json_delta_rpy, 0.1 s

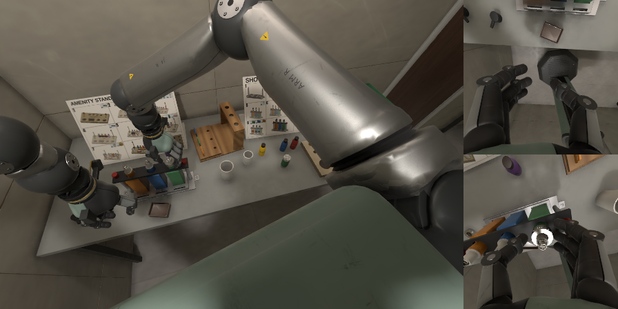R 554 21 179, -1 -1 -100, -41 -91 1, 43, tips 0 -31 145, 23 29 146, 0 29 146, -23 30 147. L 387 176 251, 1 0 -100, -22 -98 0, 30, tips 0 25 145, 23 -30 147, 0 -22 147, -23 -30 146. Base. Head -26 55. Camera 121 -29 744, 51 -25 -82, -43 -90 0

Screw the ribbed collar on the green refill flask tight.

{"right": {"rotation": {"roll": -0.1, "pitch": 0.1, "yaw": 11.9}}}
